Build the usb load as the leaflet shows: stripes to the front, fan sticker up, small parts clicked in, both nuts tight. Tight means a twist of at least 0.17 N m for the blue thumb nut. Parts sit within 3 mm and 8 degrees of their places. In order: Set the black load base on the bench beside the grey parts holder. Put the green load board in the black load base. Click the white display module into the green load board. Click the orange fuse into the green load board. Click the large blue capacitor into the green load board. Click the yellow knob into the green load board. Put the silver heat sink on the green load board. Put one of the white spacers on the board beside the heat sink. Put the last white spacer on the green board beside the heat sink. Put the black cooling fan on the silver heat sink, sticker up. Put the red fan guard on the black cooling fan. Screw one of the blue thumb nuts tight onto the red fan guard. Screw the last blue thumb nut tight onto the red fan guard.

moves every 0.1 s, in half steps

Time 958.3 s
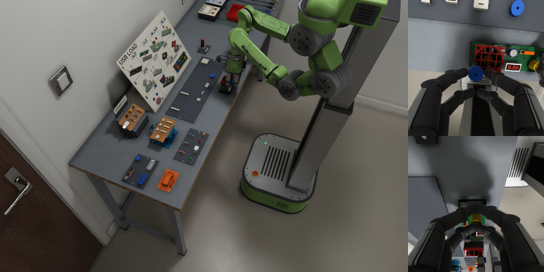C555 R542773557486593467593501463000t518493646i518506646m482505645r482492645e624728558 L535766521500600500521500598026t519521646i518479647m482490643r482510643e587718467

L500500521500374500500t500501501i500498500m500489503r500511503
L493500519501372498500m500492502r500508502
L490502517500372500500m500495501
L485500514500372500500t499500500m500497501
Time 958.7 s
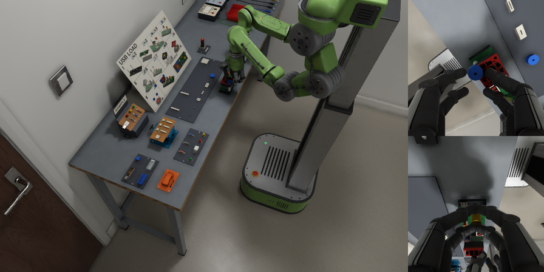C555 R542773557486593467593501463000t518493646i518506646m482505645r482492645e624728558 L535766525500600500446500584030t519522647i518476647m482480646r482521646e584723470

L484500511500374500500
L482500508500374500500r500501501
L480500502500372500500e485510514
L480500498500372500500e489502510
